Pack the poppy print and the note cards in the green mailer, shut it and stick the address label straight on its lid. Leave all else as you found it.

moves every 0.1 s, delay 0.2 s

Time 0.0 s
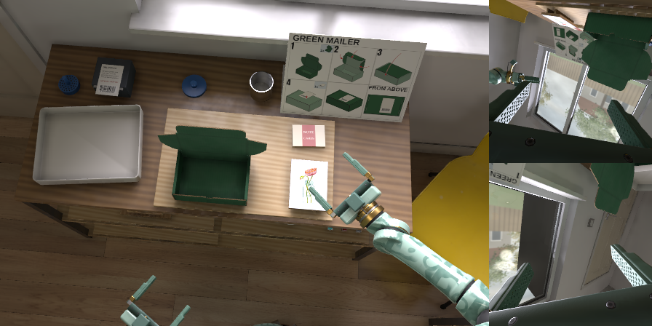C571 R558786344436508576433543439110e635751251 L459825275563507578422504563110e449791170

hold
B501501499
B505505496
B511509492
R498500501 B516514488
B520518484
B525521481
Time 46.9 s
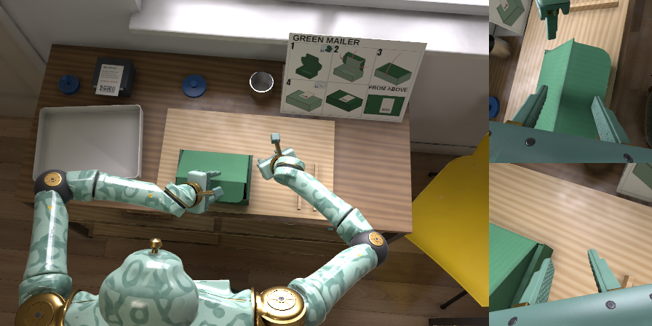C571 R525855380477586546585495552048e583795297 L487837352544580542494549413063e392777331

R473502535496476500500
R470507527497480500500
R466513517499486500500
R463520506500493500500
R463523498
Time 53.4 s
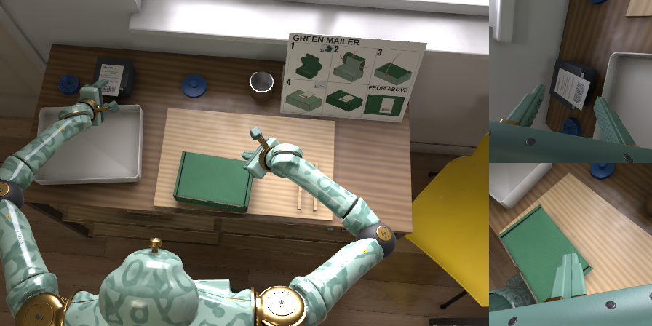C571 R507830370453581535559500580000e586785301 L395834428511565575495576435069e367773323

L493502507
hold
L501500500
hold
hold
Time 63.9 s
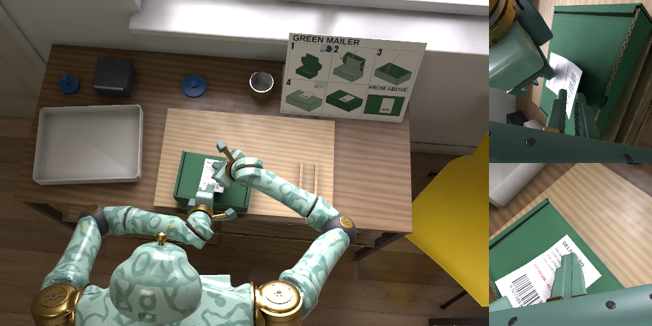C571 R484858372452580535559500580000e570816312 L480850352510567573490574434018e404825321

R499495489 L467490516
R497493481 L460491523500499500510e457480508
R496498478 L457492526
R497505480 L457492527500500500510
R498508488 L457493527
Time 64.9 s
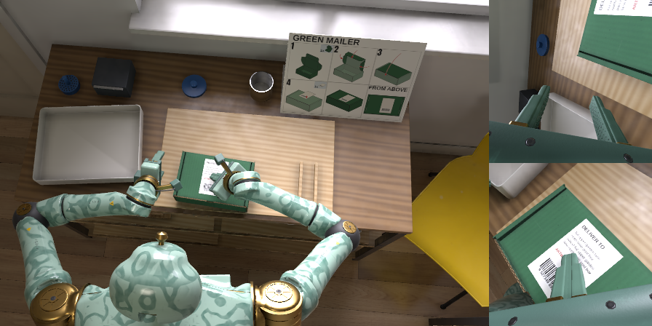C571 R482858362452580535559500580000e572817309 L439840373511567573490574434060e363809318

R499495489 L492498505
R497494481
R496499478
R497504481
R498507488
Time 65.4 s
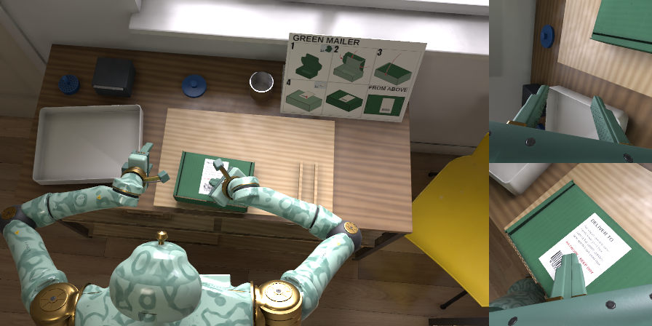C571 R481857355453581535559500580000e574818307 L435839376511567573490574434060e359807316

R500508496
R500505499
hold
R500505499499499499500
hold
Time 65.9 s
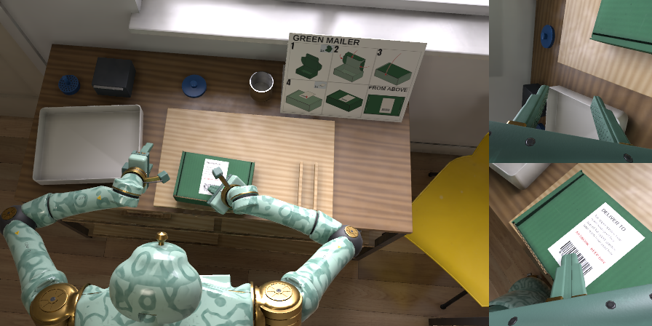C571 R481859353452580536559500580000e574819306 L435839376511567573490574434060e359807316

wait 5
L501499500
hold
hold
hold
R500500499
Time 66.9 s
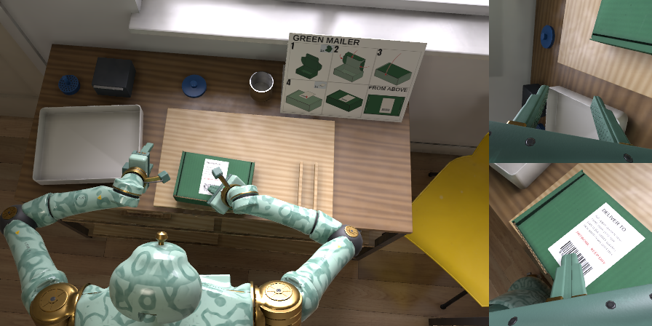C571 R481859353452580535559500581000e574819306 L435839376511567573490574434060e360807316

R500494499
R503482501
R509473503500500500517
R525477507
R541484511500500500525
R554488515
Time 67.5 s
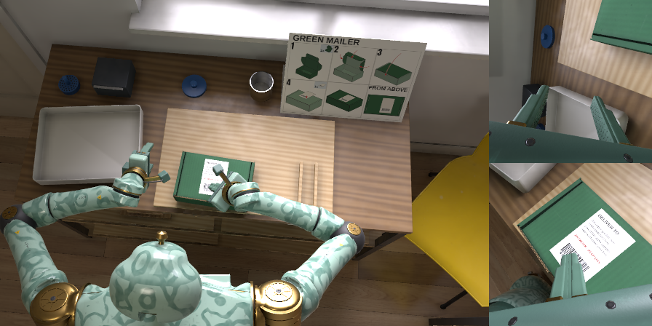C571 R484851353452581535559500581017e578813306 L435839376511567573490574434060e360807316

R559490517500500500517
R559492517
R554492515500500500506
R542494511
R526496507
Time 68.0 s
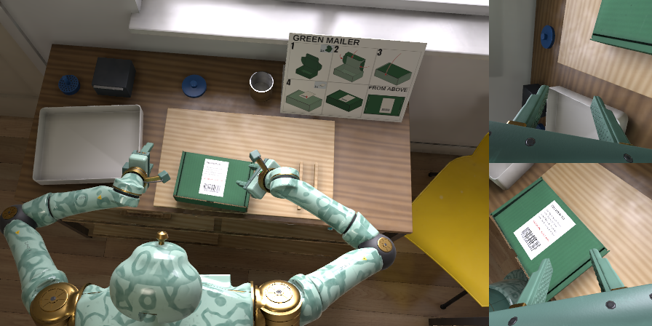C571 R510846361452581534559500581053e592801295 L435839376511567573490574434060e360807316

R512498504
hold
hold
hold
hold
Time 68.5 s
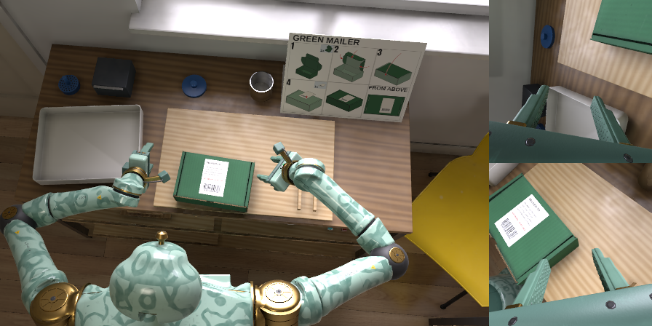C571 R523844365452581534559500581059e595796290 L435839376511567573490574434060e360807316

hold
hold
hold
hold
hold
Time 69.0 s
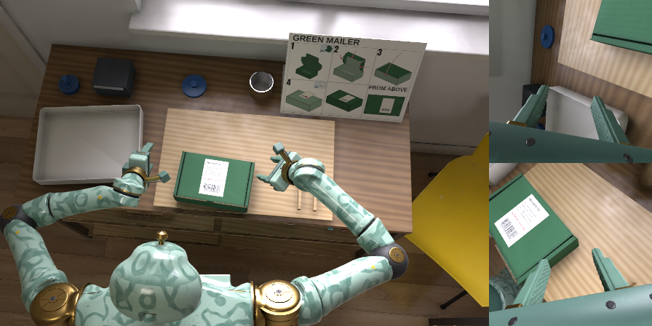C571 R523844365453581534559500581059e595797290 L435839376511567573490574434060e360807316

hold
hold
hold
hold
hold
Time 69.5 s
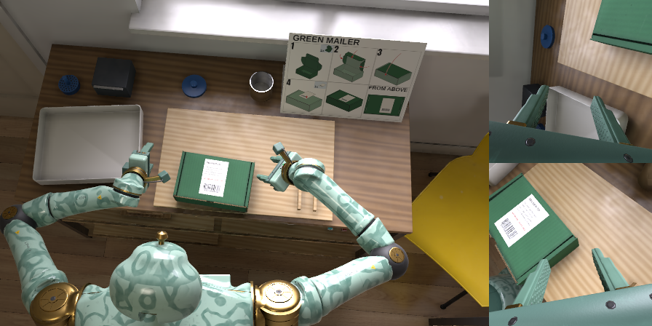C571 R523844365453581534559500581059e595797290 L435839376511567573490574434060e360807316

done
